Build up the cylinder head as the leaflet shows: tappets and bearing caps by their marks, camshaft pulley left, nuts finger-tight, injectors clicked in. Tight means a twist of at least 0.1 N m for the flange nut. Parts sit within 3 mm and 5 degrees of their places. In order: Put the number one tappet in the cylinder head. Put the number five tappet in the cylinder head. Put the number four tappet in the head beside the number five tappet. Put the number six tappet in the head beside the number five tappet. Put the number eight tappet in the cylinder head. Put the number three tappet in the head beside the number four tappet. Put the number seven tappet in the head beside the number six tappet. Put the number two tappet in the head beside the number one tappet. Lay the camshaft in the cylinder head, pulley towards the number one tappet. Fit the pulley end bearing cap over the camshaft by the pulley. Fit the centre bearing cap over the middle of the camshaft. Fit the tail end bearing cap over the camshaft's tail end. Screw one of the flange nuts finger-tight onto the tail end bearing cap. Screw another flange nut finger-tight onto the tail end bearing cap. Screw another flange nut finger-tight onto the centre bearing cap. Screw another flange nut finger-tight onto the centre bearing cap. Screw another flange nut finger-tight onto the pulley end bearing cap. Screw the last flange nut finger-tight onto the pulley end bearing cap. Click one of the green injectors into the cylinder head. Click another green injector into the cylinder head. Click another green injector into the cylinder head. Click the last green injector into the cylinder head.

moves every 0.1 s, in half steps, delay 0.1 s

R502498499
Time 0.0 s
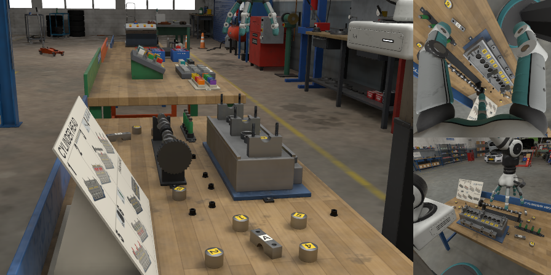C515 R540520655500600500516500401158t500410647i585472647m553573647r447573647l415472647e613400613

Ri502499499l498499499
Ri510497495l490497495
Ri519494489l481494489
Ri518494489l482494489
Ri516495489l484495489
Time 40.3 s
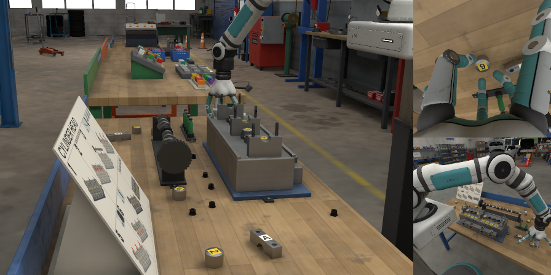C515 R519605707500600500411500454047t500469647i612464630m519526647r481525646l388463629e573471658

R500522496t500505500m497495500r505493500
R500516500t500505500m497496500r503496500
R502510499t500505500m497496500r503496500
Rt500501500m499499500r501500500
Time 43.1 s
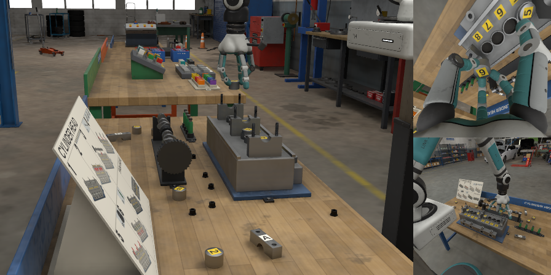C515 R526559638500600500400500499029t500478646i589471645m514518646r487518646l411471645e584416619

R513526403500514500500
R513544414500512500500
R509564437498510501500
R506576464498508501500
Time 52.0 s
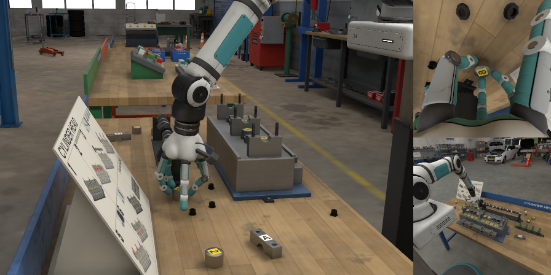C515 R487611534489599509402488518040t500472646i611464631m516523647r483523646l389464631e558475560

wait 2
Rt500501500m499498500r501499500
Rt500504500m497495500r503496500
hold
Rt500504500m497496500r503496500
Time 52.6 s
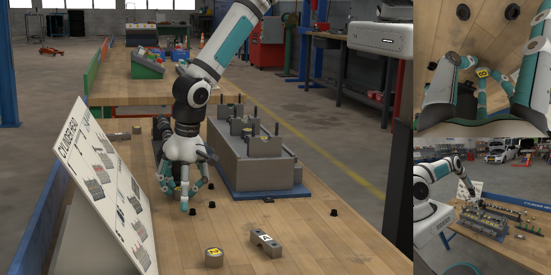C515 R488611534489599508402488518039t500473646i611464631m516522647r484523646l389464631e558475560

Rt500501500m499499499r500499500
Rt500508496i500500499m495494496r504494496l500501500
Rt500515491i497501502m491488492r508489492l503501502
Rt500520488i494502505m489484490r511485490l506502505
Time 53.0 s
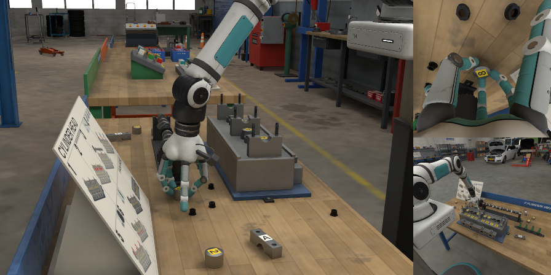C515 R488611534489599508402488518032t500476646i611464631m514519647r486519647l389464631e558475560

R501494502i495502505m490485491l506502505
R501474502t500518490i496501503l504501503
R501450502r510487492l502501502
R503420503i497501502
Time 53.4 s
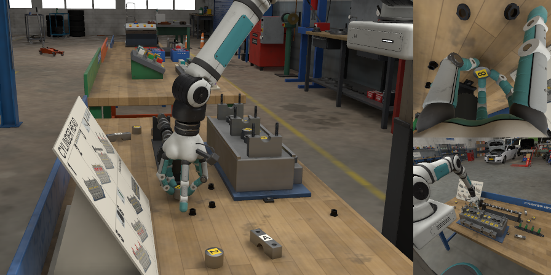C515 R487609534489599508402487518029t500477645i602467638m513518646r486518645l398467639e558473560

R503398503i496501503l501500500
R502388506500498500500
R506394515500496500500l502500501
R515410541499492498500i501500500l505502503
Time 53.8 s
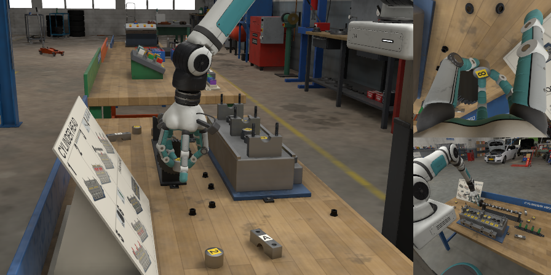C515 R488590534488599508402487518029t500477645i599467640m513518646r487518645l401468640e561457562

R526428569499490498500
R535450589500486500500
R539468601500484500500l503501502
R541480604499484498500
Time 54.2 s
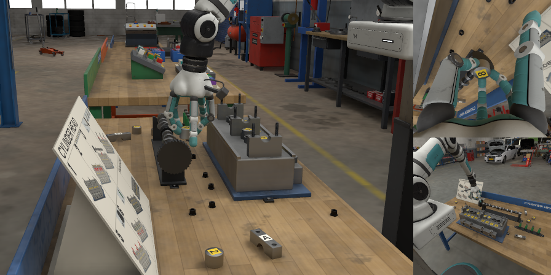C515 R492574547488599507401487510029t500478645i599468641m513518646r487518645l405469643e567439570

R539482605501482497500
R539482607502480499500
R539482607500480500500
R539484607500480500500
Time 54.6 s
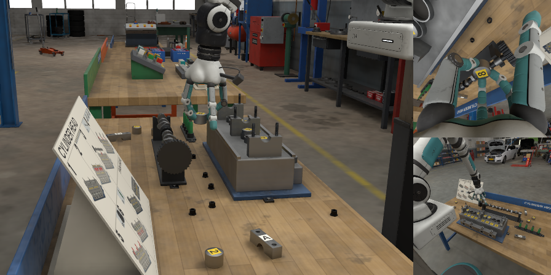C515 R501570569488599505401488496029t500478645i599468641m513518646r487518645l407470644e570429582

R539484605500480500500
R541484604502480499500
R541482604502480499500
R541482604500480500500
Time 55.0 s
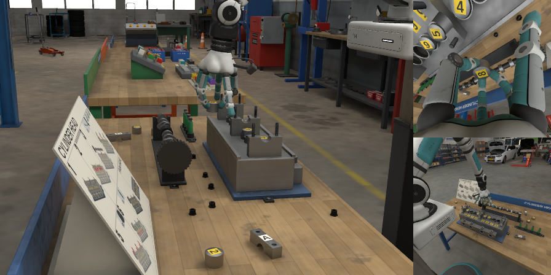C515 R508568588487599503402488483029t500478645i599468641m513518646r487518645l407470644e575421594

R539484607500480500500
R539488607502480499500
R541492604502482499500
R540506603500484500500
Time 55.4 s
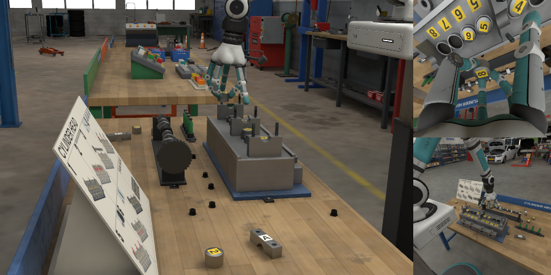C515 R517564614487599501406487467029t500478645i599468641m513518646r487518645l407470644e581417606

R538526597500484500500
R528552575503486501500
R518568549503490501500
R510564522502494499500
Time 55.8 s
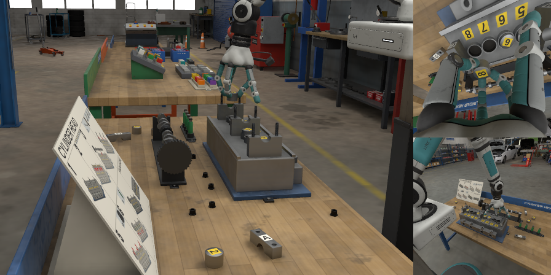C515 R524570634486599499411487457029t500478645i599468641m513518646r487518645l407470644e581419618

R505546507
R504522500
hold
R504498499
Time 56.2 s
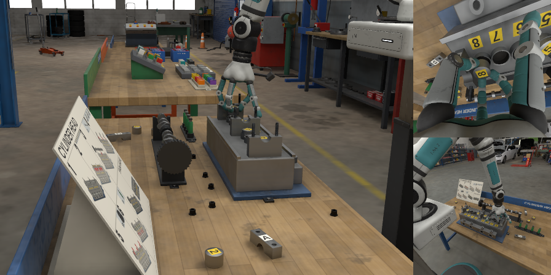C515 R525580637487599499412488454029t500478645i599468641m513518646r487518645l407470644e575426622

hold
hold
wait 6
R497502499
R492508496
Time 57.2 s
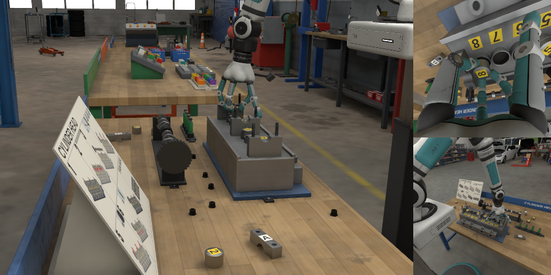C515 R526581637486599499412488454029t500478645i599468641m513518646r487518645l407470644e575426622

R495510498
R500510500
R502510499
R502510499
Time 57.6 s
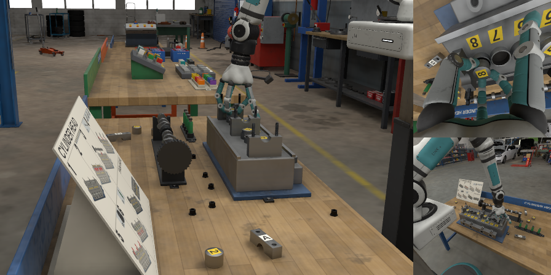C515 R524583636487599499412488454029t500477645i599468641m513517646r487518645l407470644e573428622

Rt500519489r508487493l499500499
hold
hold
Rl502500501
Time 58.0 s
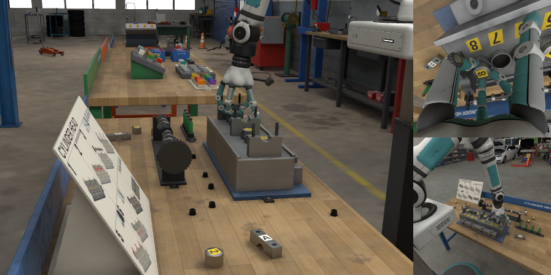C515 R525584636487599499412488454029t500477645i599468641m513517646r487518645l407470644e572429622

R502498499
hold
R502498499500500500500
hold
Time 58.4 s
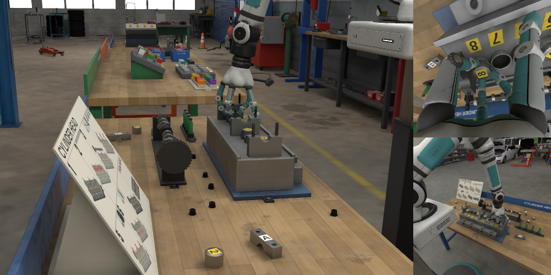C515 R525584636487599499412488454029t500477645i599468641m513517646r487518645l408470644e572429622

Rt500516491i501500499m492488493r508489494
Rt500507497m496495498r503495498
Rt500499500i501500500m501500500r500501500
hold
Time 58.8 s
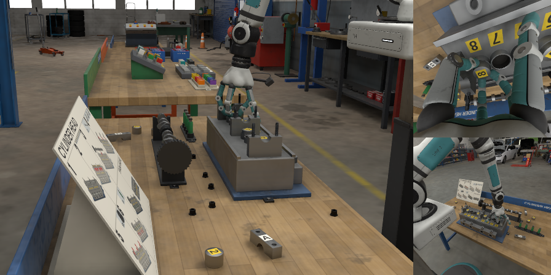C515 R525584636487599499412488454029t500477645i597469642m513518646r486518646l409470645e572429622

Rm500500499r500500499
Rt500500499m500501499r499500499
Rt500498500i500499500m501502500r498502500
Rt500494500i503499498m505507500r496506500l495498497
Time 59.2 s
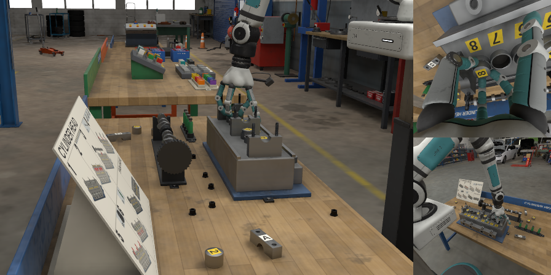C515 R525584636487599499412488454033t500475646i598468641m514519646r486520646l409470645e572429622

Rt500492501i508497494r496506501l488496492
Rt500494501i506498495m504506501l487496492
Ri510497491r498503501l487496491
Ri508498493l489497491
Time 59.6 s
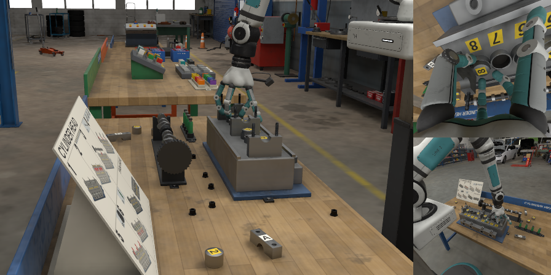C515 R525584636487599499412488454047t500468646i604466637m518525646r482525646l399467639e572429622

R503498501i507498494
R501486502l495498495
R498468501501500502500i502499498l497499497
R500446500
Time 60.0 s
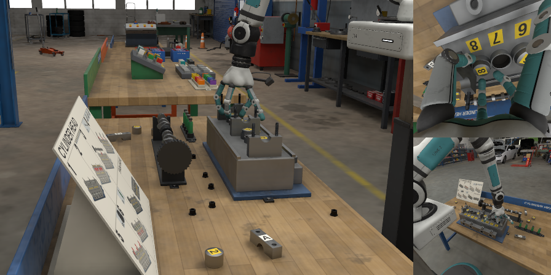C515 R525584636487599499412488454050t500467647i611464630m519526647r481526647l390464631e573428622

R502428499
R503418501
R503420501
R502436499
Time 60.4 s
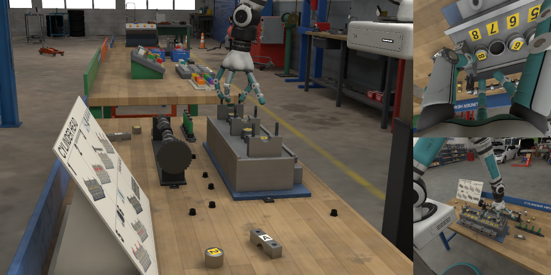C515 R524569636486599500412487454050t500467647i613463629m519526647r481526647l388463629e581419619

R502456499
R502476499
hold
hold
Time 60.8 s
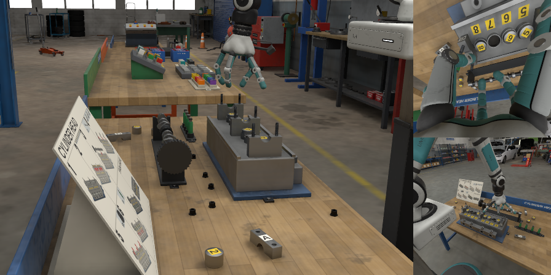C515 R524559636486599500412487454050t500467647i613463629m519526647r481526647l388463629e588413617

hold
hold
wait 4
B501498500
B504491500
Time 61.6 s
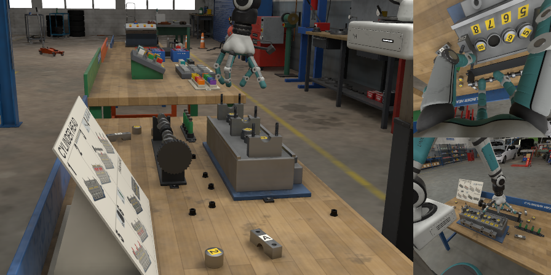C515 R524559636486599500412488454050t500467647i613463629m519526647r481526647l388463629e588413617

B509480500
B514468500
B519458500
B522450500
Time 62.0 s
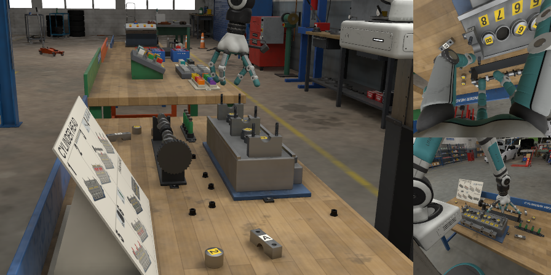C515 R519559645486599500412487454050t500467647i613463629m519526647r481526647l388463629e583413624

R501500502 B525445500
B526442500
B526442500
B525444500
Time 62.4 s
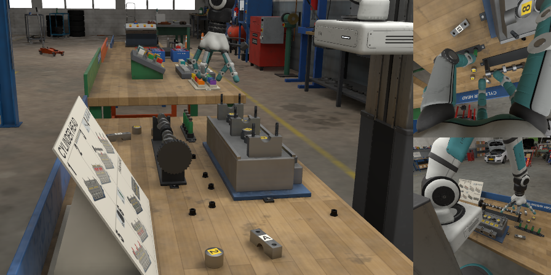C515 R504559667486599500412488454050t500467647i613463629m519526647r481526647l388463629e569413645

B523449500
B520456501
B516465501
B511476500
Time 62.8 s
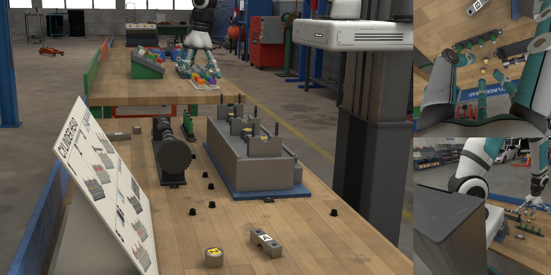C515 R491560687486599499412488454050t500467647i613463629m519526647r481526647l388463629e556413665

B505488499
hold
hold
hold
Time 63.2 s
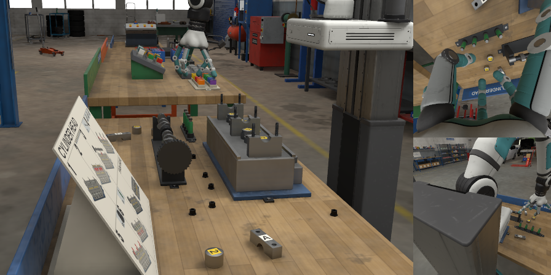C515 R489559690486599500412488454050t500467647i613463629m519526647r481526647l388463629e552413671

hold
hold
hold
hold
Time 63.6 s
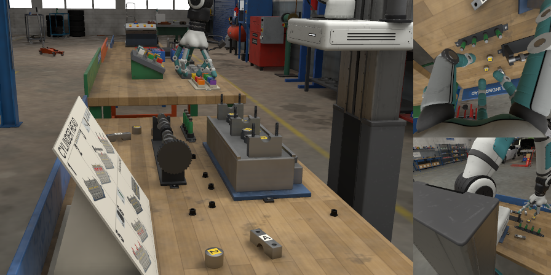C515 R489559690486599500412488454050t500467647i613463629m519526647r481526647l388463629e552413671

hold
R500484500m500499500
R491474499t500505498i499501501m497496498r503496498l501500501
R470492500499500498500t500501500i501500500m500499500r501499500l499500500
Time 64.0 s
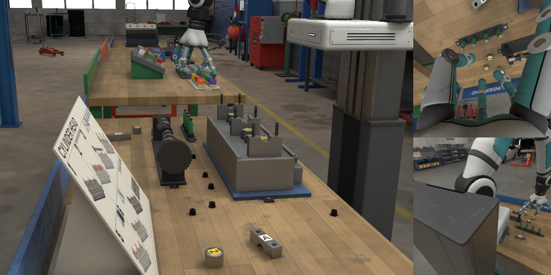C515 R488557690486599500412488454049t500467647i613463629m519526647r481526647l388463629e552413671

R447520500t500506498i499500501m497495498r503495498l501500502
R427548499500498496500t500499501i500499500m501501501r499501501l499500500
R421564499502498493500
R418572498500498494500i502500498
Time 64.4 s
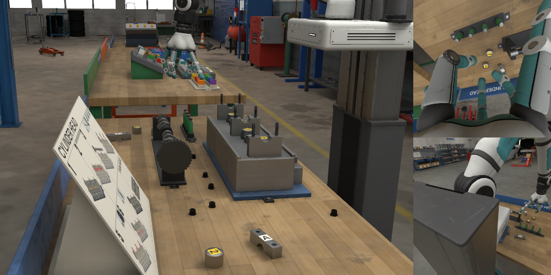C515 R476564690489599500412490454043t500471646i611463631m517523646r482524646l388463630e545419671

R419572500500498496500i501500499
R421572499500498496500i501500499
R421572499500498494500
R421574499500498494500
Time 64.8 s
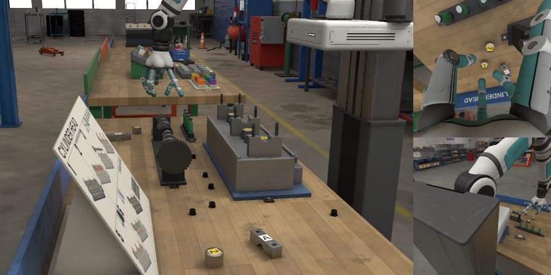C515 R458580690495600500412495452046t500469647i611464631m518525647r481525647l387463629e528438673

R423574499500498496500
R434576499501500497500
R449574500501500497500
R470562500
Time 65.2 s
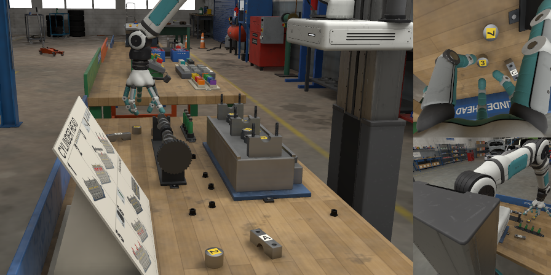C515 R443597690500600500412500452047t500469647i611464631m518525647r481525647l387463629e518462673

R489542500
R500520500
hold
hold
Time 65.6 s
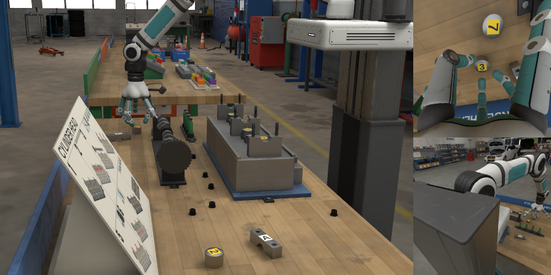C515 R440605690500600500413500451047t500469647i611464631m518525647r481525647l387463629e515475673

hold
hold
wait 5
R500510500t500503500m498497500r502498500
R498524501t500506500m497496500r504495500
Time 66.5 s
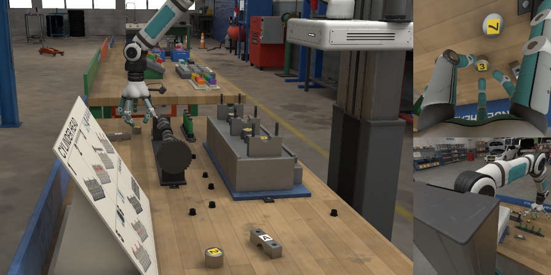C515 R440605690500600500413500451047t500469647i611464631m518525647r481525647l387463629e515475673

R500526500t500505500m497496500r504495500
R502518499t500505500m496496500r503496500
R502508499t500505500m496496500r503496500
Rt500502499m499498499r501498499
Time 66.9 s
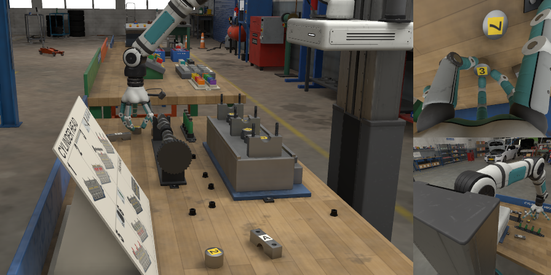C515 R439610690500600500413500451034t500475647i611464631m515520647r485520647l387463629e515480673

Rt500508496i500501500m496493496r505493496l503501503
R502494499t500516491i497501502m492488492r509488492l506502505
R502476499t500520488i494502505m489485490r511485490l506502505
R502450499t500519489i494502505r510486491l506502505
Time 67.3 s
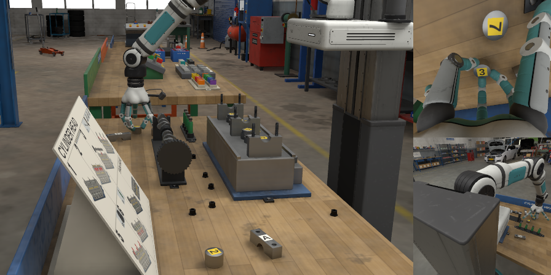C515 R439609690500600500413500451029t500478646i607465634m514518646r487518646l391465632e515480673

R505420496i496501503l506502505
R511400490i498501502l506502505
R523396475i498500501l506502504
R535402462l506502504
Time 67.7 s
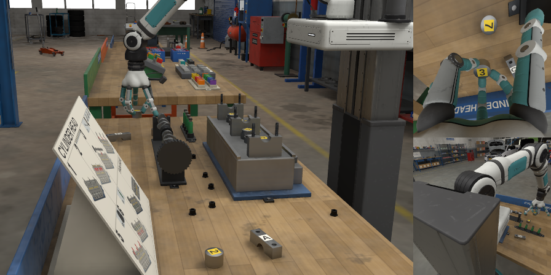C515 R441592688499600500413499452029t500478645i601468640m513519646r487518645l397467638e517466672

R546414447l506502504
R556428437499500498500i497501502l506502504
R563442428
R565454423
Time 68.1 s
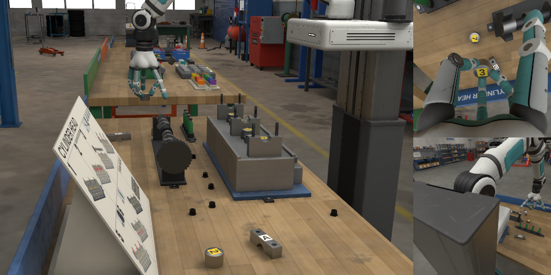C515 R449577678499600500413499451029t500478645i599467640m513519646r487518645l403469642e523444666

R568464419
R570472419
R572478418
R571482416
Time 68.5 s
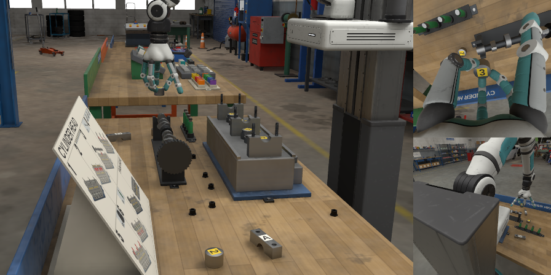C515 R465568659499600500413500452029t500478645i597468642m513519646r487518645l406470644e532430657

R571486416499502498500
R571488416
R574488417
R574486417
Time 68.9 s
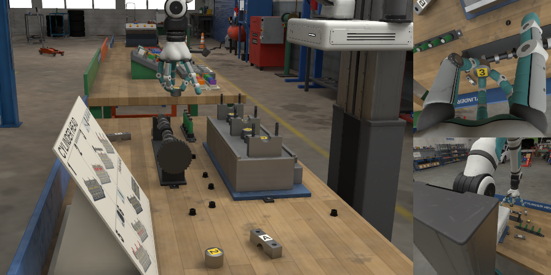C515 R479566643500600500412500452029t500478645i597468642m513519646r487518645l406470644e539421648

R572486418
R572486418
R572488418
R572488418
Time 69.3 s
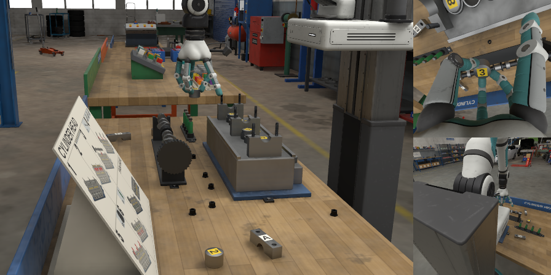C515 R496563622500600501412500452029t500478645i597468642m513518646r487518645l406470644e548415639

R572488418
R570486419498502501500
R570486419
R572488418
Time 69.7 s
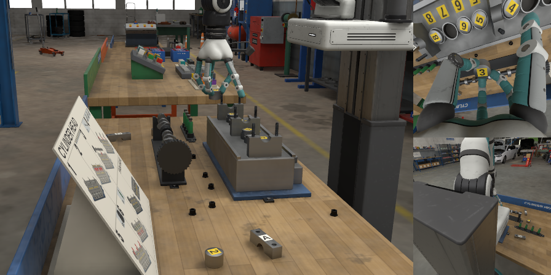C515 R511561604499600501412499453029t500478645i597468642m513519646r487518645l406470644e557411630

R572494418
R570502419
R567520422
R563540428
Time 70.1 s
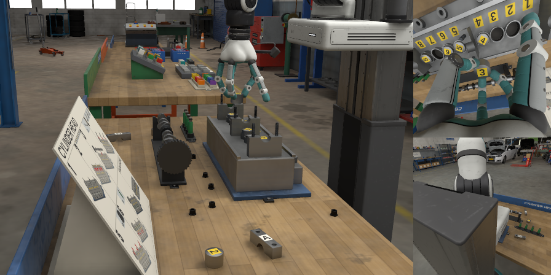C515 R526561586499600500412499453029t500478645i597468642m513519646r487518645l406470644e565410622

R547564449
R527578469
R512568487
R504546499
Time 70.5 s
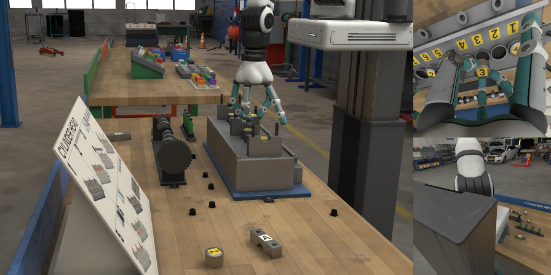C515 R535575575500600501412500453029t500478645i597468642m513519646r487518645l406470644e563418609

R501522504
R501506504
hold
hold
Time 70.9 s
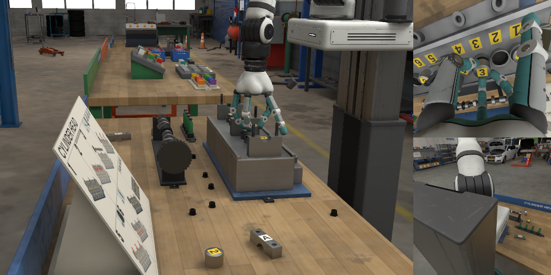C515 R535580575500600500412500453029t500478645i597468642m513518646r487518645l406470644e560422605

hold
hold
R500498504
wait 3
Rt500518490i504499497m489486491l496498497
hold
